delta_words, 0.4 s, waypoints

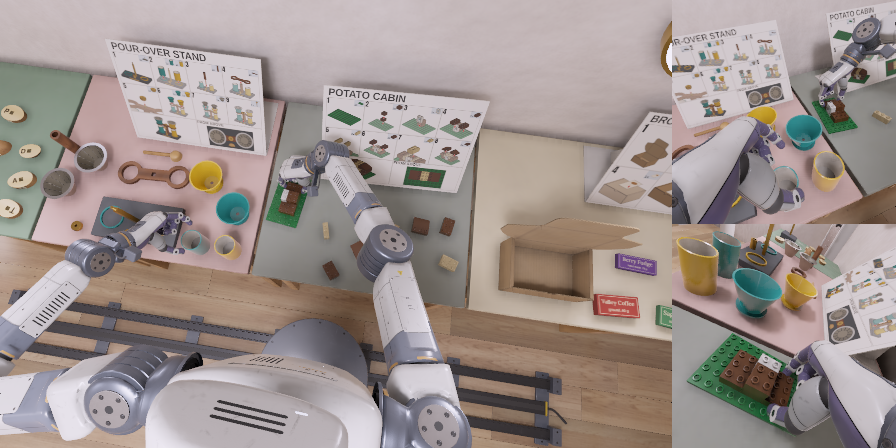R -125 1078 409, -5 99 -16, -96 0 27, 26, tips 15 19 124, 14 75 125, 6 45 63, -11 43 56, -22 41 51. L -390 951 230, 49 87 -8, -16 0 -99, 40, tips 15 -9 124, 15 -84 125, 7 -43 74, -10 -40 66, -21 -39 60. Base. Camera 1904, 0 96 27, 100 0 0

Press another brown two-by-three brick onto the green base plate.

R left 1 tipaway 0 close 13t500499500i499501500m500499500r501500500l500500501 L down 1 away 3 tipaway 0 open 6t500504500i500496500m500500500r500500500l501500499 B500500500
